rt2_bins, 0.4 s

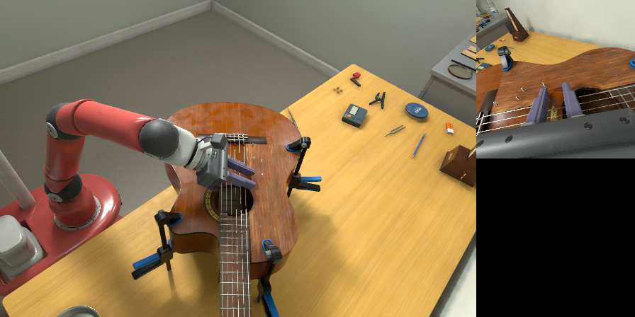R 332 -574 259, 61 -62 -50, -71 -70 0, 25. Camera -42 -838 853, 51 41 -76, 70 -71 9

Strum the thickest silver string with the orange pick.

0 128 129 129 128 128 128 199
